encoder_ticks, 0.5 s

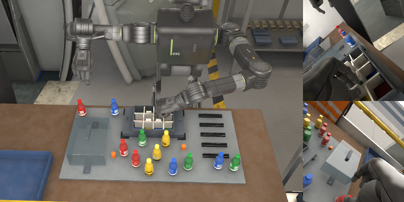R joints 124 90 -78 115 -91 88 -155, 400 -428 214, 6 0 -100, 100 0 6, 20, tips 15 23 125, 15 71 125, 6 44 75, -10 40 66, -22 39 60. L joints 101 16 -88 84 117 -56 -34, 468 -104 74, -4 -11 -99, 10 99 -11, 2, tips 15 -38 125, 22 -56 125, 3 -54 124, -10 -40 66, -22 -39 59. Torso joints 205. Base. Camera 1336 -132 1087, -69 -2 -73, -3 100 0
3457,3077,1160,3362,1016,3050,284,20,15,23,125,15,71,125,6,44,75,-10,40,66,-22,39,60,3198,2227,1045,2999,3382,1409,1662,2,15,-38,125,22,-56,125,3,-54,124,-10,-40,66,-22,-39,59,205,0,0,2048

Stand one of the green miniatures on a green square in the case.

3459,3077,1161,3361,1017,3052,284,20,15,22,125,15,72,125,6,44,75,-10,40,66,-21,39,60,3232,2219,1047,2983,3407,1394,1670,32,15,-23,125,23,-71,125,4,-71,126,-10,-41,66,-21,-39,59,204,0,0,2048
